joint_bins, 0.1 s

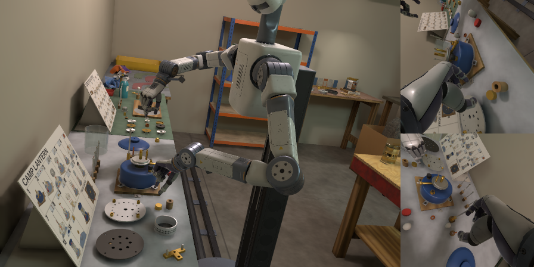R joints 49 72 -65 126 66 -49 10, 443 -217 1063, 0 0 -100, 71 70 0, 27, tips 15 18 124, 15 77 126, 6 44 74, -10 40 66, -22 39 60. L joints -4 48 -34 118 43 -41 -49, 400 171 898, 42 7 -90, -19 98 -1, 27, tips 15 -18 124, 15 -76 125, 7 -43 74, -10 -40 66, -22 -39 60. Torso joints 863. Base. Camera 513 1326 1538, -19 -92 -33, -98 14 15

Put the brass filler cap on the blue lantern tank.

128 128 128 128 128 128 128 73 128 128 128 128 128 128 128 128 128 128 128 128 128 128 128 127 127 128 123 129 132 129 71 128 128 128 128 128 128 128 128 128 128 128 128 128 128 128 128 128 128 128
